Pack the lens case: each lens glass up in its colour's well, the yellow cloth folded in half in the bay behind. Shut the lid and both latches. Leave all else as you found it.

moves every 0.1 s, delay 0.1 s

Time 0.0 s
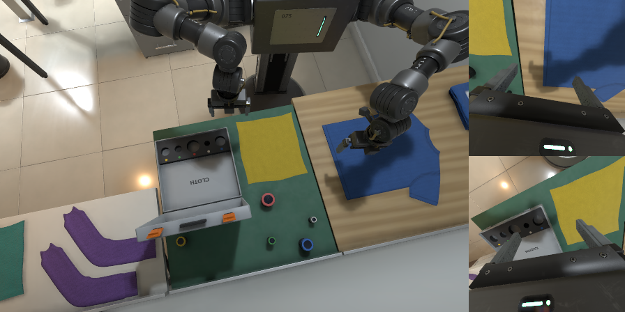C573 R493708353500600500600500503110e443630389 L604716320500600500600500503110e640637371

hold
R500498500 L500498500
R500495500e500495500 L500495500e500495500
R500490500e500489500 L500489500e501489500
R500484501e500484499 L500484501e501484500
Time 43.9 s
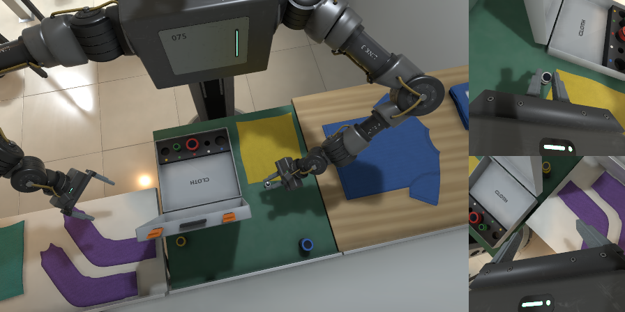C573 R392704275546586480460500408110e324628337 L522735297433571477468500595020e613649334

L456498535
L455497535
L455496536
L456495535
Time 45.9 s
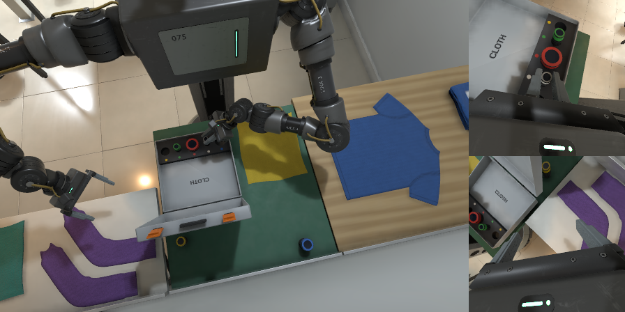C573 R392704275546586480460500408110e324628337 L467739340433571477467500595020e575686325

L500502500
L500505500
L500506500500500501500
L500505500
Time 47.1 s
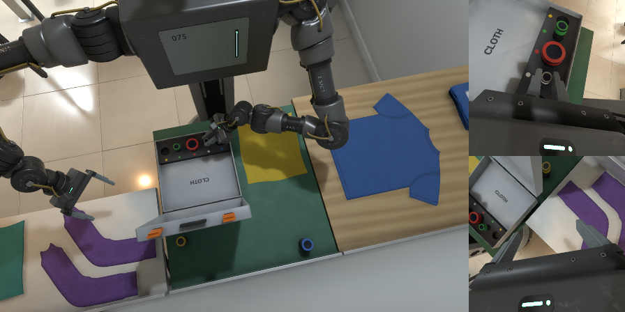C573 R392704275546586480460500408110e324628337 L467745340433571477467500595020e576690329

L500503500500500500509
hold
hold
hold
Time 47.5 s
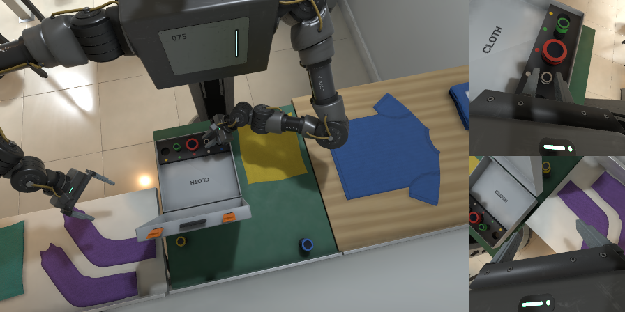C573 R392704275546586480460500408110e324628337 L467746340433571477467500595030e576690330

hold
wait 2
R502501498500499500460 L500493500
R505504494499497499460 L500486500
R510507488499494497460 L501482499
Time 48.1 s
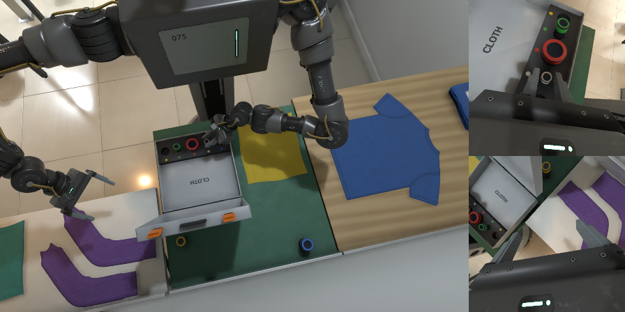C573 R393704274546586480461500408109e325627335 L467744340433570477467500595029e576689328

R515511484499492496460 L504481497500499500500
R521515477498488495472 L513483491500498500500
R526518472498486494500 L525486482500497500500
R530521469498485492500 L539488474500495501500e540471502
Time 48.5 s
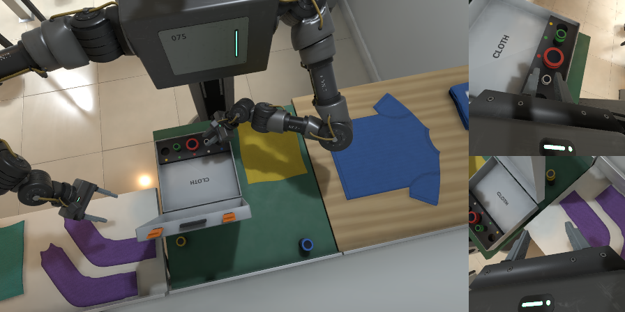C573 R400710266554583486475500403061e332626321 L471736337434571476465500594029e581681325

R532522468498484491500e531512452 L549489467500493501500e550466509
R532523468499483492500 L554488464499493501500e552463515
R532523468499483492500 L555487464499492501500e550461519
R533524469500484491500 L557486464500491500500
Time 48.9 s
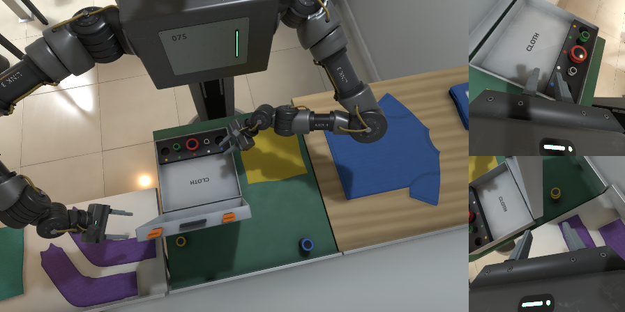C573 R414720253566575500499501400061e348632300 L492731323435569469456500590029e603666331

R535523472500484490500 L557485465500490500500
R539522478501484490500 L557485465500489500500
R542521485502484490500 L558485465500489499500
R543519494502485490500 L558485466500489499500e527465527
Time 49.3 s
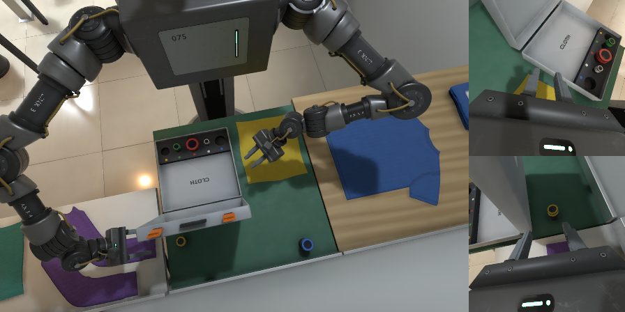C573 R429729242574565519524501403061e372645284 L517725308441569459443500582029e619650343

R541516501502487491500 L557486468501489499500e522468526
R535512505502490492500 L551487471501490499500e518476525
R528508506502493494500 L542490476501492499500e512483519
R519505506502495496500 L529493483500494499500e507489512
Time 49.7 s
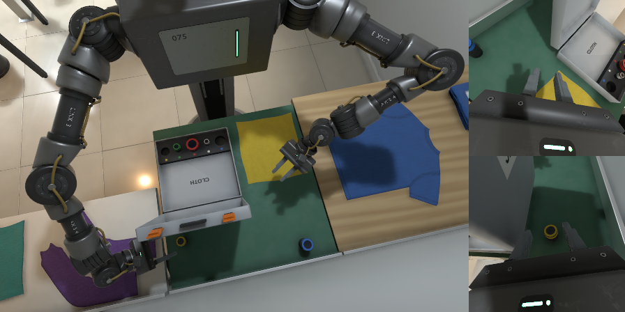C573 R446736243576554535541500409061e390657280 L540719296448571452431500573029e627639354

R512502504501497498500 L518495489500496499500e504493507
L509497495500498500500e502495503
R501500500 Le501497501
hold
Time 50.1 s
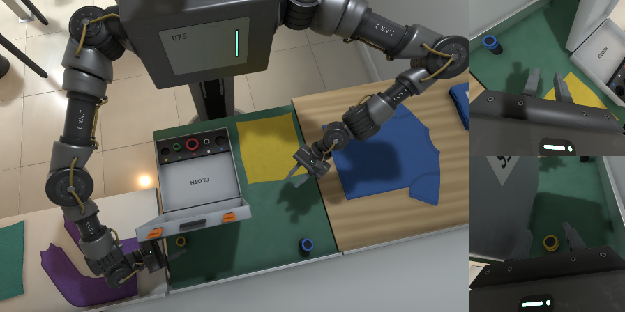C573 R450737244576552538545500411061e393658280 L547717292451571449428500569029e628636356

R500500500
hold
hold
hold
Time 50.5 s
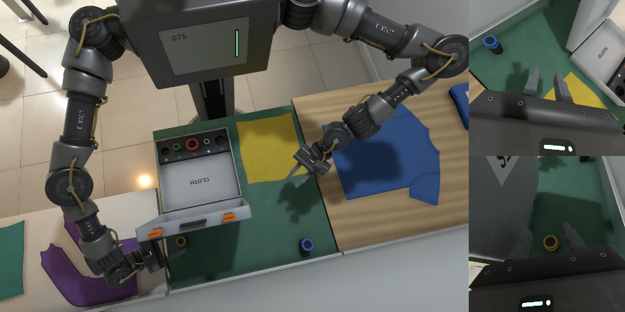C573 R450737244576552538545500411061e393658280 L547717292451571449428500569029e628636356

R499504500
R499510500
R499518499
R500523499
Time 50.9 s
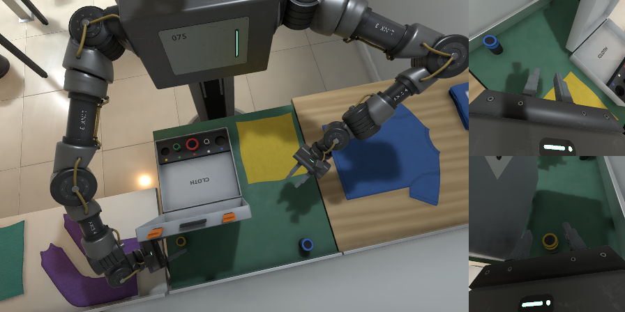C573 R450741244576552538545500411061e396663281 L547717292451571449428500569029e628637356

R500521500
R500514501
R500507500
R500502500
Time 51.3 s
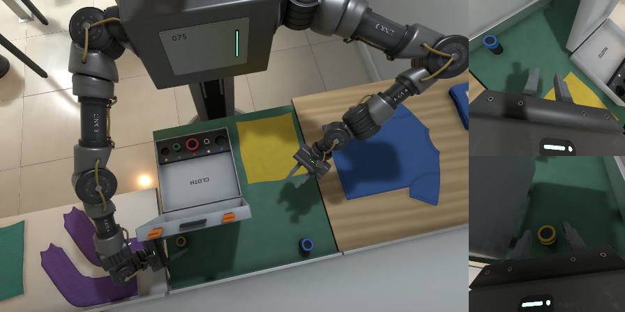C573 R450747244576552538545500411061e403671284 L547717292451571449428500569029e628636356

hold
R499500500500500500465
R500500500
hold
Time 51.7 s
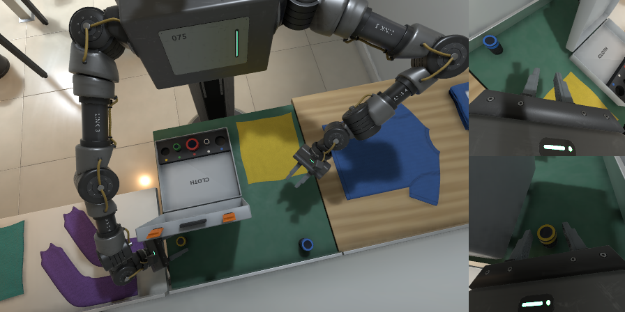C573 R450747244576552538545500411045e403671284 L547717292451571449428500569029e628637356

hold
hold
hold
R500498500
R500493500
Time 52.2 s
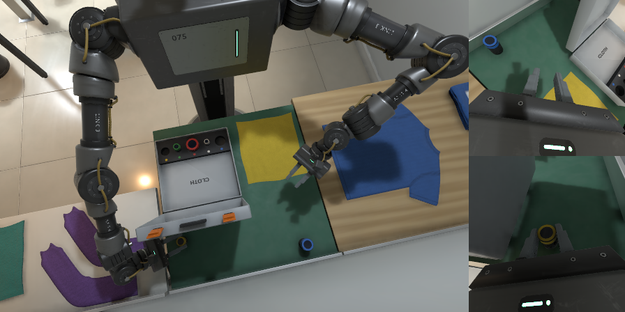C573 R450747244576552538545500411033e403671283 L547717292451571449428500569029e628637356

R499486500 L500500500
R498480500
R496478500
R485483500500502499500
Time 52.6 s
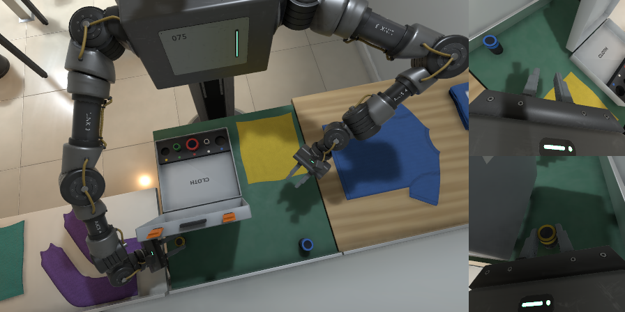C573 R449740244576552538545500410033e395662281 L547717292451571449428500569029e628637356

R472490500500504499500
R458495505501507500500
R451498511500508500500
R454499522500509500500
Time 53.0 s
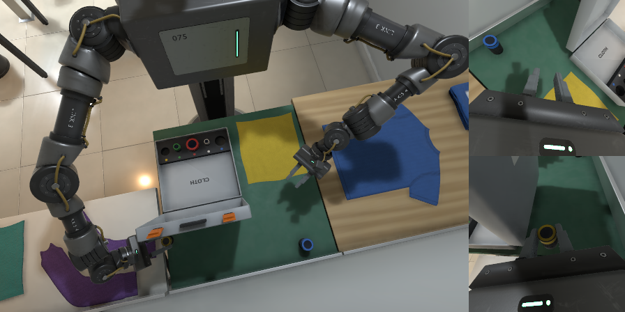C573 R433737245580552531536500407033e378656285 L547717292451571449428500569029e628637356

R464498532500508500500
R477496543500506500500
R489494550500505499500
R498493553500504499500
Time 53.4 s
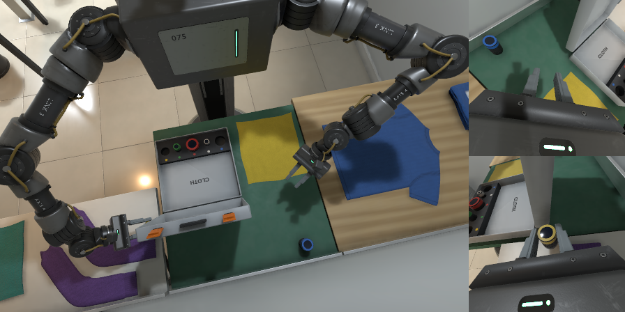C573 R422736262583552522526500403033e355650297 L547717292451571449428500569029e628637356

R502494555501504500500
R505494555501504500500
R507493555501503500500
R508493555500503500500
